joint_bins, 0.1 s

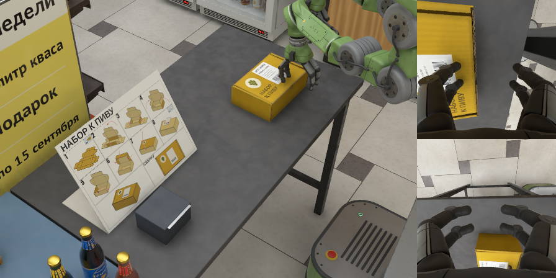R joints 9 5 59 35 142 115 -47, 586 -273 129, 9 0 -100, -100 0 -9, 46, tips 18 -31 130, 18 31 131, -18 31 131, -18 -31 131. L joints -25 -7 75 23 47 -123 68, 453 4 101, -16 0 -99, -99 0 16, 93, tips 19 55 146, 18 -54 147, -18 -54 147, -18 55 147. Torso joints 793. Base. Camera -211 1406 1298, 43 -57 -70, -80 -61 0

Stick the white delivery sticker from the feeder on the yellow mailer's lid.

128 128 128 128 128 128 128 93 128 128 128 128 128 128 128 128 128 128 128 128 130 124 136 130 129 124 129 191 128 128 128 128 128 128 128 128 128 128 128 128 128 128 128 128
